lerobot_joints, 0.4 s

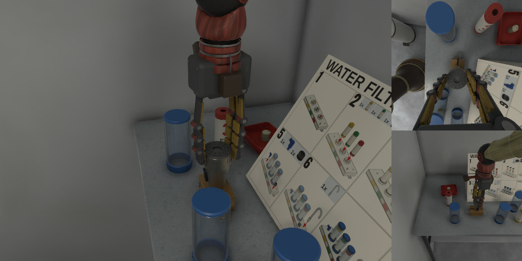R joints -12 33 32 65 1 50 112, 708 143 125, 0 1 -100, 98 -20 0, 52. Torso joints 260. Camera 397 -246 474, 48 70 -53, 82 -57 -1
{"j1.pos": -11.5, "j2.pos": 32.6, "j3.pos": 32.1, "j4.pos": 64.8, "j5.pos": 0.8, "j6.pos": 50.1, "j7.pos": 112.4, "grip.pos": 39, "t1.pos": 260.0}

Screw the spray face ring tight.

{"j1.pos": -11.5, "j2.pos": 32.3, "j3.pos": 32.1, "j4.pos": 65.3, "j5.pos": 0.4, "j6.pos": 49.6, "j7.pos": 147.3, "grip.pos": 32, "t1.pos": 259.9}
